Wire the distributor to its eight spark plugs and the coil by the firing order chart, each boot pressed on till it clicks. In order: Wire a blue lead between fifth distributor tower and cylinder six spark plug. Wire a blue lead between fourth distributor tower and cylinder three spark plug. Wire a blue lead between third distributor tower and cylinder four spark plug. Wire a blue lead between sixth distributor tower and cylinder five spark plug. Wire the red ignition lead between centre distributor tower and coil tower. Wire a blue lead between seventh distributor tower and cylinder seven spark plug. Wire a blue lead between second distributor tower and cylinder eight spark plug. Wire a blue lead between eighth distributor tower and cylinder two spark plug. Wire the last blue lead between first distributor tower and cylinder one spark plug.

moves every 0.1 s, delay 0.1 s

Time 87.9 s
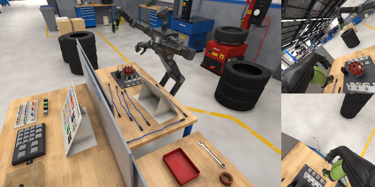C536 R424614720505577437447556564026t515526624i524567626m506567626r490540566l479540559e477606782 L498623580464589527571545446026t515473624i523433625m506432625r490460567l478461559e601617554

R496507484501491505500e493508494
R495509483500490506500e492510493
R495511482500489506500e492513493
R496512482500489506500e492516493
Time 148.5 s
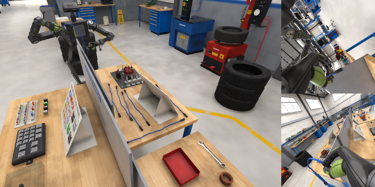C536 R297595671576545547553500415009t515533625i524557625m506558626r490543556l478542551e198627693 L345666718507509401600500507026t515473624i523433625m506432625r490460567l478461559e390661838

hold
hold
hold
hold
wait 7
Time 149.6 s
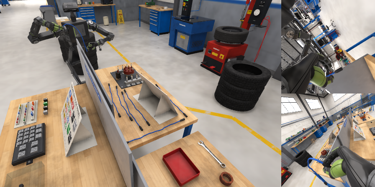C536 R297595671576545547553500415009t515533625i524557625m506558626r490543556l478542551e198627693 L345666718507509401600500507026t515473624i523433625m506432625r490460567l478461559e389661838

hold
hold
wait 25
Rt503521493i498490496m499490496
hold
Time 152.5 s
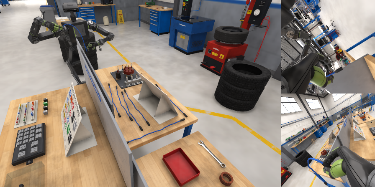C536 R297595671576545547553500415009t515533625i524557625m506558626r490543556l478542551e198627693 L345666718507509401600500507026t515473624i523433625m506432625r490460567l478461559e389661838

L498499496t500502500i500498500m500498500
L495499488501501499500
L492499479502502499500
L491499474502502498500
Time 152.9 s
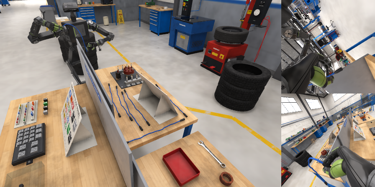C536 R297595671576545547553500415009t515533625i524557625m506558626r490543556l478542551e198627693 L344666714506509401600499506029t515475624i523431625m506431625r490460567l478461559e390660835

L491499473502502498500
L493499477
L496500481e497498478
L499500485
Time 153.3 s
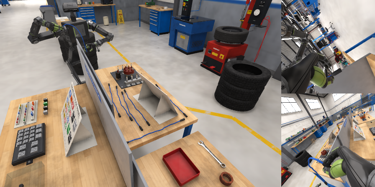C536 R297595670576545547553500415009t516533625i524557625m506558626r490543556l478542551e198627693 L340666703504512401600497504030t515475624i523431625m506431625r490460567l478461559e390658822

L500500488
L500500489
L500500490
L501500493
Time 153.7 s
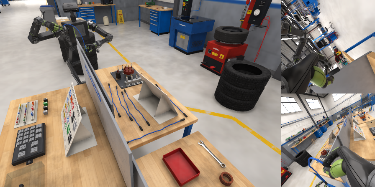C536 R297595671576545547553500415009t516533625i524557625m506558626r490543556l478542551e198627693 L340667697504512401600497504030t515475624i523431625m507431625r490460567l478461559e388659816

L500500497
hold
Rt501521493
hold
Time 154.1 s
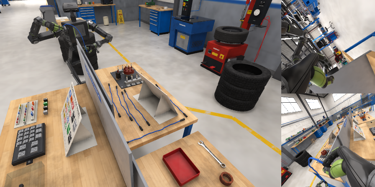C536 R297595671576545547553500415009t516533625i524557625m506558626r490543556l478542551e198627693 L340667695504512401600497504030t515475624i523431625m506431625r490460567l478461559e387660814

hold
hold
hold
hold
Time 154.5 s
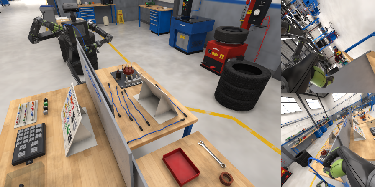C536 R297595671576545547553500415010t515533625i524557625m506558626r490543556l478542551e198627693 L340667695504512401600497504030t515475624i523431625m506431625r490460567l478461559e387660814

hold
hold
hold
hold
hold
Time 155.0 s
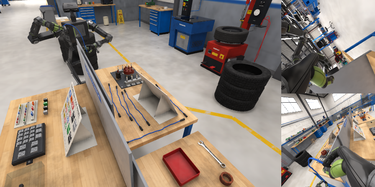C536 R297595671576545547553500415010t515533625i524557625m506558626r490543556l478542551e198627693 L340667695504512401600497504030t515475624i523431625m506431625r490460567l478461559e387660814

hold
hold
L500499501t500499500i500501500m500501500
L501499499t501498500r500500499
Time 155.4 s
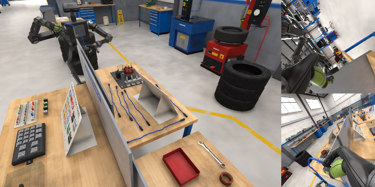C536 R297595671576545547553500415010t515533625i524557625m506558626r490543556l478542551e198627693 L341667695504512401600497504030t515475624i523431625m506431625r490460567l478461559e387660814

L503498496t501492498i500504499m500504499r500500498l501499499
Lt500498500i500501500m500501500r500500499l501500500
Lt501492499i500504500m500504499r500500499l500499499
Lt500501500i500499500m500501500r500500501l500500501
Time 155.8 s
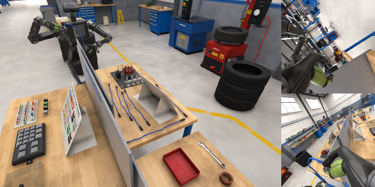C536 R297595671576545547553500415010t515533625i524557625m506558626r490543556l478542551e198627693 L341667693504512401600497504023t515471623i523433625m506433625r490460565l479461559e386660813

Lt500493498i500504499m500505499r500500499l500500499
Lt499500500i500501500m500501500r500500501l500500501
Lt499502502m500502501
Lt500502502i500502501m500503501
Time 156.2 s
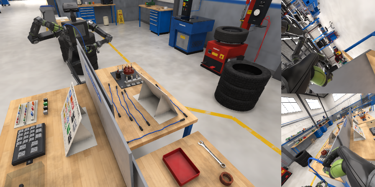C536 R297595671576545547553500415010t515533625i524557625m506558626r490543556l478542551e198627693 L341667693504512401600497504016t515467623i523436625m506437624r490460566l479461559e386660813

Lt500498501i500503501
Lt500495500i500504500m500505500
Lt500495500i500506500m500505500
Lt500500499i500502500m500505500
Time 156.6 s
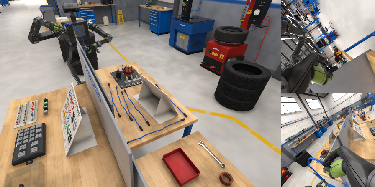C536 R297595671576545547553500415010t515533625i524557625m506558626r490543556l478542551e198627693 L341667693504512401600497504012t515467625i524438626m507441625r490460566l478461560e386660813

Lt501493498i500503499m500502499r500500499
Lt502485495i499506497m499504497r500500497l500500497
Lt502478492i498509496m499507495l501500497
Lt502480493r500500497
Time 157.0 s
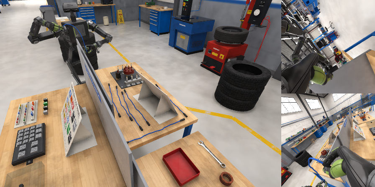C536 R297595671576545547553500415010t515533625i524557625m506558626r490543556l478542551e198627693 L341667693504512401600497504009t515465624i524439625m506442625r490460564l478461558e386660813

Lr500500497l501499498
Li499510497l501500498
Lr500500497l500500498
Ll500500498
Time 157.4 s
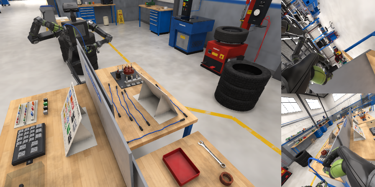C536 R297595671576545547553500415010t515533625i524557625m506558626r490543556l478542551e198627693 L341667693504512401600497504009t515464624i524439625m506442624r491460561l479460555e386660813

Lm500508497r500500497l500500498
hold
Lr499499498l500499498
hold
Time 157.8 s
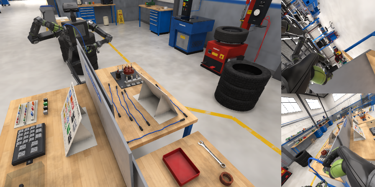C536 R297595671576545547553500415010t515533625i524557625m506558626r490543556l478542551e198627693 L341667693504512401600497504009t515464624i524439625m507442625r491460558l479460553e386660813

hold
Lr500499499l500499499e493510500
L499499501500501500500e487519500
Le484523500
Rt500521492m500491496 Lr500498499e483522500
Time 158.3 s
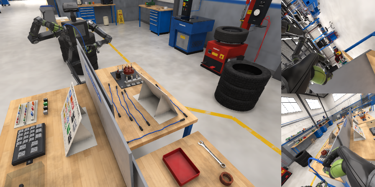C536 R297595671576545547553500415010t515533625i524557625m506558626r490543556l478542551e198627693 L341667693503512401600497503009t515464624i524439625m507442625r490458557l478458551e384664813

Le483520500
hold
hold
hold
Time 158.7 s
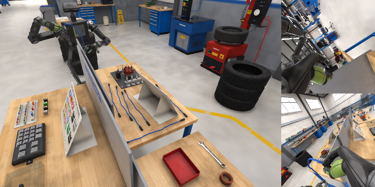C536 R297595671576545547553500415009t514533625i524557625m507558626r490543556l478542551e198627693 L341667693503512401600497503009t515464624i524439625m507442625r490457556l478458551e378672813

hold
R496498505 L500493502
R491496509e495502505 L500488502
R488494512e494504506 L500484501
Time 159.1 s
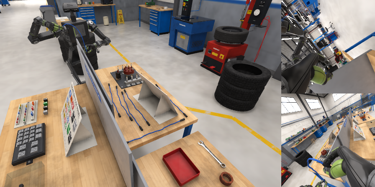C536 R296594672576545547553500415009t514533625i524557625m507558626r490543556l478542551e197627693 L341665693503512401600497503009t515464624i524439625m507442625r490457556l478458551e378671813

R487495514 L500481501500499500500
R486494515t502521493m499490496 L500479501
R485494515 L501478501
R486494514 L501480501
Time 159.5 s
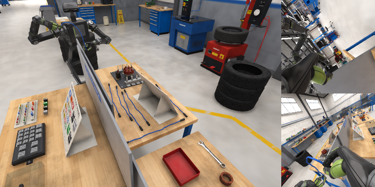C536 R290592677576545547552500415009t514533625i524557625m506558626r490543556l478542551e195629696 L341658693504512401600497504009t515464624i524439625m507442625r490457556l478458551e381667812

R489495511 L500484502
R493496508 L500489502
R496497506 L500492501
R498498504 L500495501499500500500
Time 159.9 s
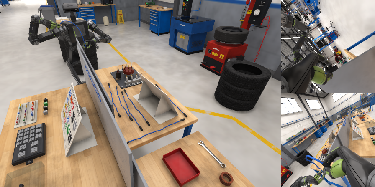C536 R286591680576545547552500415010t514533625i524557625m506558626r490543556l478542551e195632697 L342653693504512401600497504009t515464624i524439625m507442625r490457556l478458551e383663811

R499498503
hold
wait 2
B500501500
B502504498
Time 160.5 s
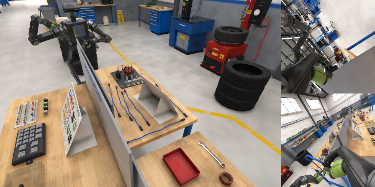C536 R286591681576545547553500415010t514533625i524557625m506558626r490543556l478542551e195632697 L342652693504511401600497504009t515464624i524439625m507442625r490457556l478458551e383663810

B505508496
B507513494
B509518493
B511522491
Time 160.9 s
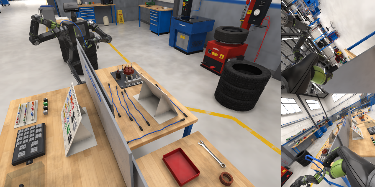C536 R287591682576545546552500414010t514533625i524557625m506558626r490543556l478542551e197632699 L343652694503511401600497503009t515464624i524439625m507442625r490457556l478458551e387663811

B514526489
Rt503521493 B516530487
B518534485
B521538483
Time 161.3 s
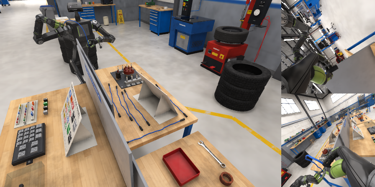C536 R295591686578545544549500413010t514533625i524557625m506558626r490543556l478542551e205632706 L352652697500511401600497500009t515464624i524439625m507442625r490457556l478458551e398663812

B523541482
B524545481
B526548480
R500499502 B528551478
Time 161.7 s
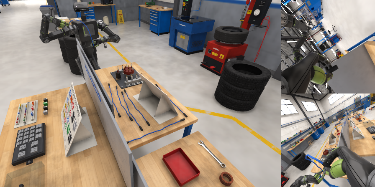C536 R308591692580545540544500410010t515533625i524557625m506558626r490543556l478542551e219632717 L365652700495511401600497495009t515464624i524439625m507442625r490457556l478458551e417663813

B529553476
B530556475
B532558475
B533560474
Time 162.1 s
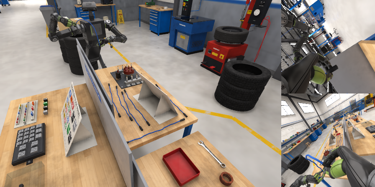C536 R324591700583545534538500407010t515533625i524557625m506558626r490543556l478542551e238632731 L382652703488511401599497487009t515464624i524439625m507442625r490457556l478458551e442663812

B534562473
B535564473
B536565472
B536565471
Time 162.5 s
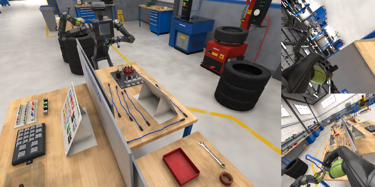C536 R345591707585545527530500405010t515533625i524557625m506558626r490543556l478542551e261632745 L402652706480511403598497480009t515464624i524439625m507442625r490457556l478458551e471663809

B537566471
B537566471
B537566471
B536566471
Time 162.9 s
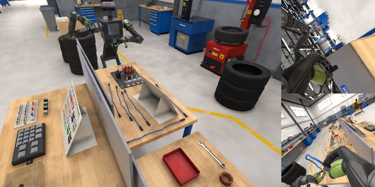C536 R367591713587545520522500402010t515533625i524557625m506558626r490543556l478542551e287632758 L424652707472511405596497471009t515464624i524439625m507442625r490457556l478458551e502663804

B536565472
B536565472
B535563473
B533562473
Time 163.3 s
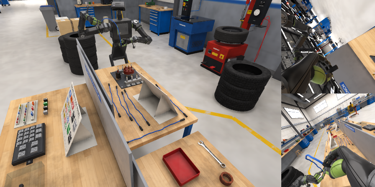C536 R390591717588545512514500401010t515533625i524557625m506558626r490543556l478542551e313632768 L446652705464511408593497463009t515464624i524439625m507442625r490457556l478458551e531663795

B533560474
B532558474
B531555476
B529553477
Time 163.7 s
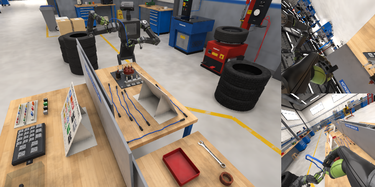C536 R411591718589545505506500400009t515533625i524557625m506558626r490543556l478542551e338632776 L466652703456511411590497456009t515464624i524439625m507442625r490457556l478458551e558663786

B527550478
B525547479
B524544481
B522541483
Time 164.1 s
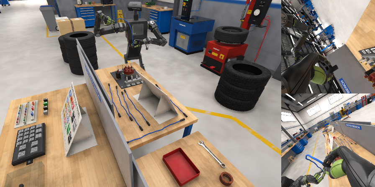C536 R428591718589545499499500400009t515533625i524557625m506558626r490543556l478542551e360632781 L482652699450511414587497450009t515464624i524439625m507442625r490457556l478458551e580663776

B520537484
B518533486
B516529487
B513525489
